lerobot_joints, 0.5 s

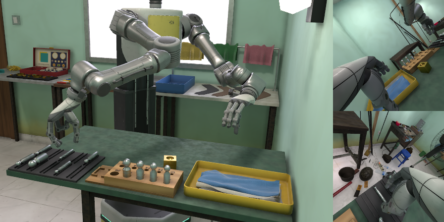R joints 76 18 119 83 -97 -57 47, 395 -691 898, 13 13 -98, -64 -75 -18, 40, tips 14 22 134, 26 79 135, 7 79 135, -11 44 71. L joints 53 1 -34 65 69 -46 -39, 716 -213 928, 13 -48 -87, -24 84 -49, 93, tips 10 4 133, 25 -106 136, 6 -106 136, -11 -107 132. Torso joints 768. Base. Camera 1356 -1152 1303, -69 66 -28, 69 73 2
{"right_j1.pos": 76.0, "right_j2.pos": 18.3, "right_j3.pos": 119.4, "right_j4.pos": 83.2, "right_j5.pos": -96.9, "right_j6.pos": -57.3, "right_j7.pos": 46.8, "right_grip.pos": 39, "right_thumb_x.pos": 14.0, "right_thumb_y.pos": 22.5, "right_thumb_z.pos": 134.0, "right_index_x.pos": 25.9, "right_index_y.pos": 79.0, "right_index_z.pos": 135.1, "right_middle_x.pos": 6.8, "right_middle_y.pos": 78.5, "right_middle_z.pos": 134.9, "right_ring_x.pos": -10.6, "right_ring_y.pos": 43.5, "right_ring_z.pos": 71.4, "left_j1.pos": 52.8, "left_j2.pos": 1.1, "left_j3.pos": -34.0, "left_j4.pos": 65.1, "left_j5.pos": 69.2, "left_j6.pos": -45.7, "left_j7.pos": -38.6, "left_grip.pos": 90, "left_thumb_x.pos": 9.7, "left_thumb_y.pos": 3.8, "left_thumb_z.pos": 133.5, "left_index_x.pos": 25.4, "left_index_y.pos": -106.0, "left_index_z.pos": 135.8, "left_middle_x.pos": 6.3, "left_middle_y.pos": -105.8, "left_middle_z.pos": 135.6, "left_ring_x.pos": -11.5, "left_ring_y.pos": -106.6, "left_ring_z.pos": 131.7, "t1.pos": 768.0, "forward.pos": 0.0, "left.pos": 0.0, "turn_left.pos": 0.0}

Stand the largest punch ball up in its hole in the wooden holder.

{"right_j1.pos": 68.0, "right_j2.pos": 25.8, "right_j3.pos": 117.4, "right_j4.pos": 66.2, "right_j5.pos": -111.2, "right_j6.pos": -74.5, "right_j7.pos": 62.9, "right_grip.pos": 39, "right_thumb_x.pos": 14.1, "right_thumb_y.pos": 22.4, "right_thumb_z.pos": 134.0, "right_index_x.pos": 25.9, "right_index_y.pos": 79.0, "right_index_z.pos": 135.0, "right_middle_x.pos": 6.8, "right_middle_y.pos": 78.5, "right_middle_z.pos": 134.9, "right_ring_x.pos": -10.6, "right_ring_y.pos": 43.5, "right_ring_z.pos": 71.5, "left_j1.pos": 52.8, "left_j2.pos": 1.1, "left_j3.pos": -34.0, "left_j4.pos": 65.1, "left_j5.pos": 69.2, "left_j6.pos": -45.8, "left_j7.pos": -38.6, "left_grip.pos": 91, "left_thumb_x.pos": 9.6, "left_thumb_y.pos": 4.0, "left_thumb_z.pos": 133.4, "left_index_x.pos": 25.3, "left_index_y.pos": -106.0, "left_index_z.pos": 135.8, "left_middle_x.pos": 6.3, "left_middle_y.pos": -105.9, "left_middle_z.pos": 135.6, "left_ring_x.pos": -11.4, "left_ring_y.pos": -106.8, "left_ring_z.pos": 131.7, "t1.pos": 768.0, "forward.pos": 0.0, "left.pos": -0.1, "turn_left.pos": 0.0}
